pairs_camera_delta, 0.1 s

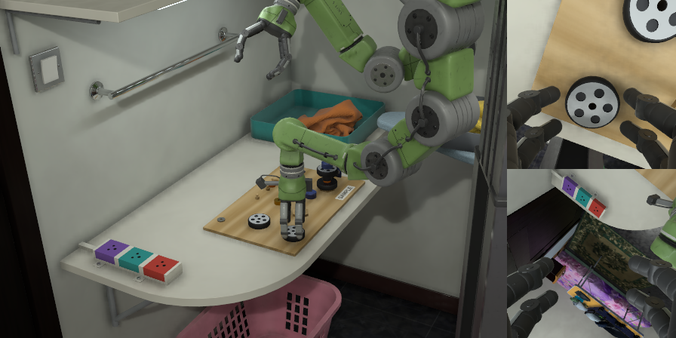R 6 -247 1600, -45 89 -10, 88 46 13, 71, tips 18 -43 146, 18 43 146, -18 43 146, -18 -43 146. L 102 145 1726, 5 90 44, 14 -44 89, 60, tips 18 38 147, 18 -38 147, -18 -38 147, -18 38 147. Base. Camera 1697, -4 -90 -44

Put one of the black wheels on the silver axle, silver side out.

R: grip=+1 thumb thumb_x=+0 thumb_y=+0 thumb_z=+0 index index_x=+0 index_y=+0 index_z=+0 middle middle_x=+0 middle_y=+0 middle_z=+0 | L: position x=+0 y=+9 z=+4 rotation rx=+0.3 ry=-0.1 rz=+0.3 grip=-9 thumb thumb_x=+0 thumb_y=-5 thumb_z=+0 index index_x=+0 index_y=+5 index_z=+0 middle middle_x=+0 middle_y=+5 middle_z=+0 ring ring_x=+0 ring_y=-5 ring_z=+0 | base forward=+0 left=+0 turn_left=+0.0
